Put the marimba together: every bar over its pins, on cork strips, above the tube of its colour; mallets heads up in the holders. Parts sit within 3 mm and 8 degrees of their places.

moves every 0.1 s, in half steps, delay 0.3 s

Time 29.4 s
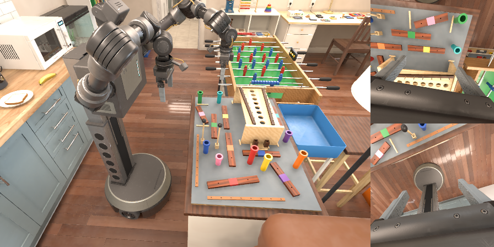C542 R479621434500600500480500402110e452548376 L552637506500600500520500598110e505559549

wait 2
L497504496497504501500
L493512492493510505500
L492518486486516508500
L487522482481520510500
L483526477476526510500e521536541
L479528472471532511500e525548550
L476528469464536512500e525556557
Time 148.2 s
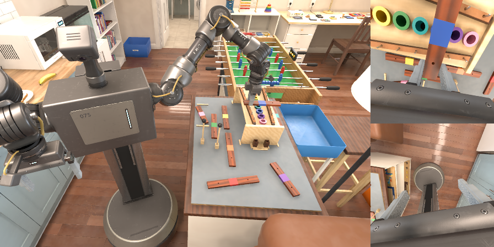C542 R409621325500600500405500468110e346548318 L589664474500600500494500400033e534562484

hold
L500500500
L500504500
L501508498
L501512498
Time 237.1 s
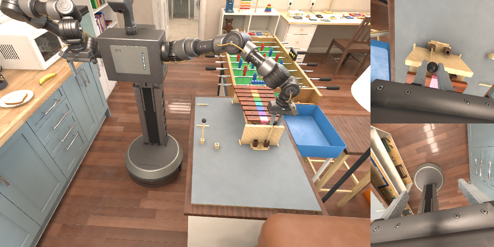C542 R378621474500600500401500512110e318548495 L611668434500600501400500507022e558583479

hold
L499500502500500500490
hold
L500500500500500500510
L500500500499500502506
hold
L500498500500500500500
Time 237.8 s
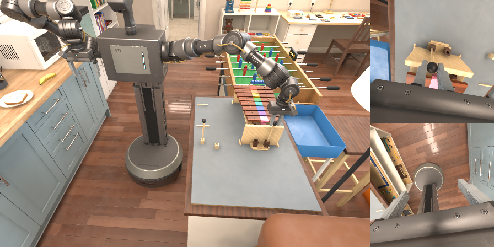C542 R378621474500600500401500512110e318548495 L610668434500600501400500507022e559583479

L499490502
L499478502
L497462501500500500516
L494444499
L468448500
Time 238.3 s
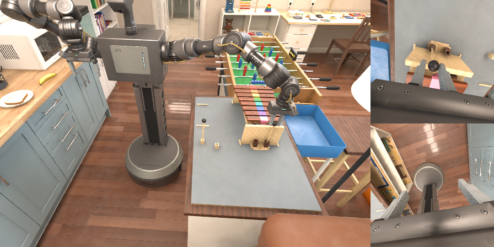C542 R378621474500600500401500512110e318548495 L611667434499600500400499507028e558582479

L427472508
L396492511
L383500513
L384502511
L382504510
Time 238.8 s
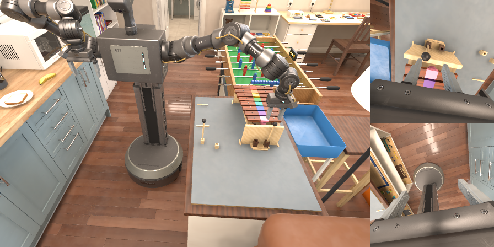C542 R378621473500600500401500512110e318548495 L604657434499600500400499507044e555572483

L385504509
L382504510
L382502510
L382502510500500500500
L381504512e495494504
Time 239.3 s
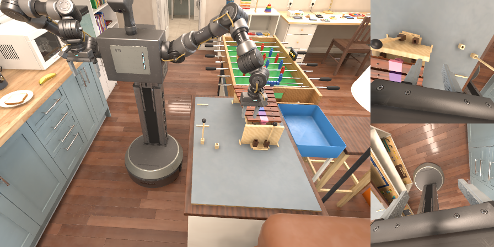C542 R378621474500600500401500512110e318548495 L574658437500600500400500507044e553559493

L384504511e501504498
L387504510e495502488
L392504509e494506478
L408502509e492506477
L435502505
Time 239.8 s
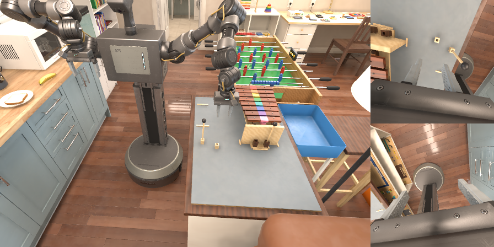C542 R378621474500600500401500512110e318548495 L544659440501600500400501507044e551556495

L464502503
hold
L497500501
hold
hold
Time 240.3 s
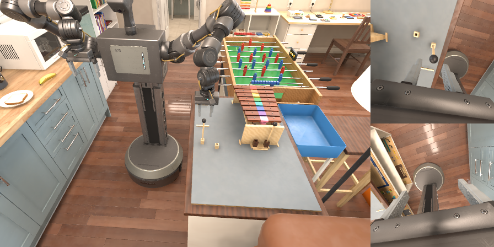C542 R378621474500600500401500512110e318548495 L523659442500600500400500507044e548556490

L500512500
L500528500
L502542501
L500544500
L500538500
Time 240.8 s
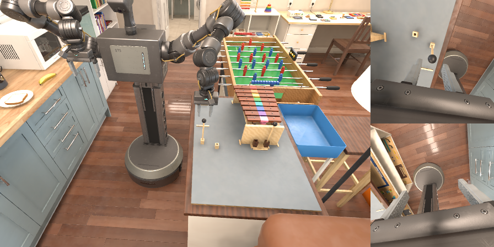C542 R378621474500600500401500512110e318548495 L523660442500600500400500507044e548557490

L499524502
L499510502
hold
L500500500
L500500500499500502472
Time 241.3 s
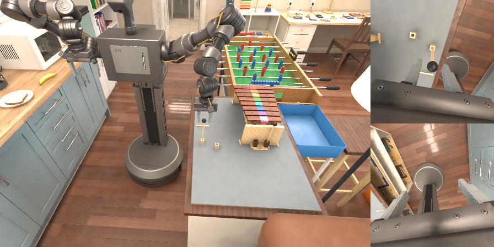C542 R378621473500600500401500512110e318548495 L523670442500600500400500507044e549562485

hold
L500500500
hold
hold
hold
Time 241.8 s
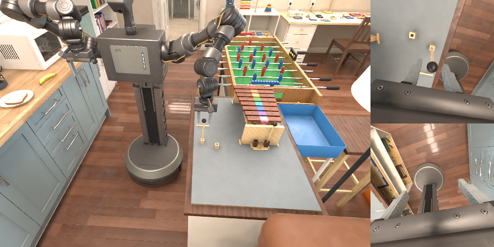C542 R378621474500600500401500512110e318548495 L523670442499600500400499507036e550562485

L500498500
L500486500500500500493
L500472500500500500504
L500458500
L502448501
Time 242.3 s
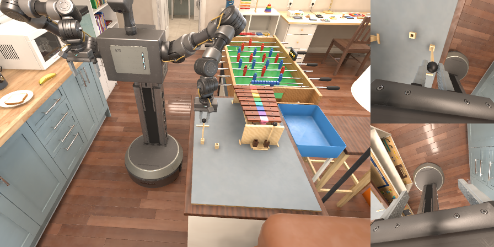C542 R378621474500600500401500512110e318548495 L523670442499600500400499507022e550562485

L507442499
L521442500e505484532
L557460495e527508533
L594480491e536522529
L616492489501500498500e530520524
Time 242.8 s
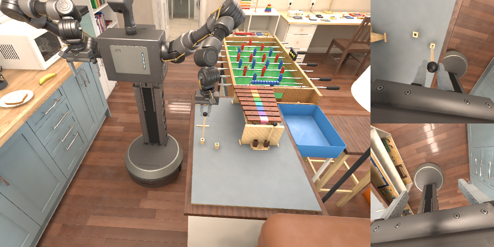C542 R378621474500600500401500512110e318548495 L524658442499600500400499507022e549556491

L620494489
L618492490
L614492488
L616492489
L620494489
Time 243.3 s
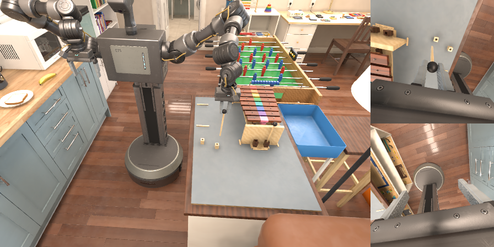C542 R378621473500600500401500512110e318548495 L550653439499600500400499507022e556560498

L621494487
L619494488
L609500490
L594508491
L558522494501500498500
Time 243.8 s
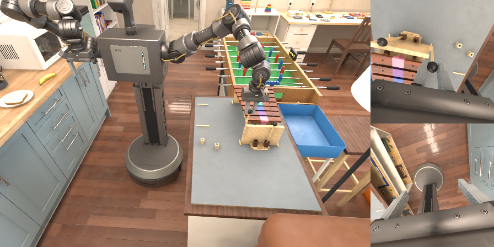C542 R378621474500600500401500512110e318548495 L580651436499600500400499507022e557563495

L523532497
L503524499
hold
hold
hold
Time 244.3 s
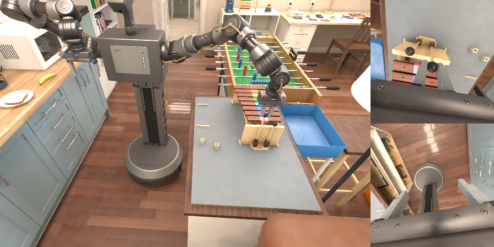C542 R378621473500600500401500512110e318548495 L596655435500600501400499507022e557570486

hold
hold
L500504500497500501500
L500508500
L499510502
L500512500
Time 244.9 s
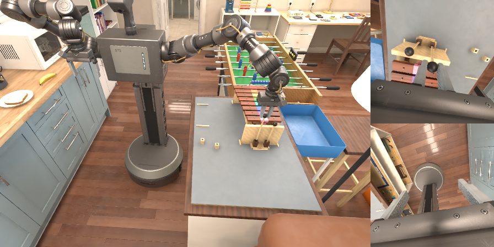C542 R378621473500600500401500512110e318548495 L595656435500600501400500507022e557571487

L500516500
L500522500
L500532500
L500540500
L502536501
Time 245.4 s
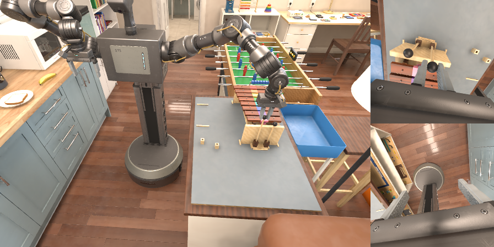C542 R378621474500600500401500512110e318548495 L596658435500600499400500507022e558572487

L500524500
L500510500
hold
hold
hold
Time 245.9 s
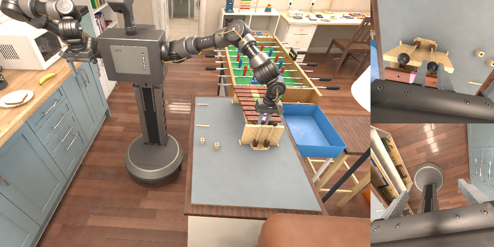C542 R378621474500600500401500512110e318548495 L596667434499600500400499507022e561576487

hold
L500500500499500502490
hold
L499500502500500500510
L499500502500500500506
hold
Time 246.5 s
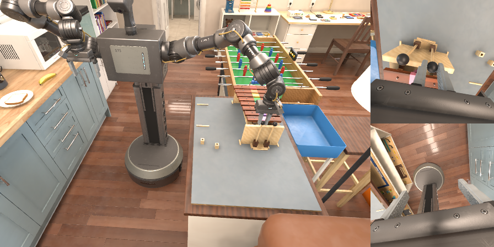C542 R378621474500600500401500512110e318548495 L596667435499600499400499507022e561577487

hold
hold
hold
L498492499
L498480499
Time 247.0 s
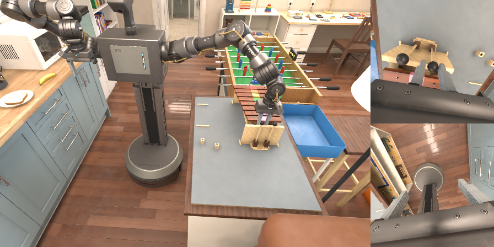C542 R378621474500600500401500512110e318548495 L596667435499600499400499507028e561577487

L500462500
L500448500
L497430498501500498540
L493412496501500498540
L473414487500500500540
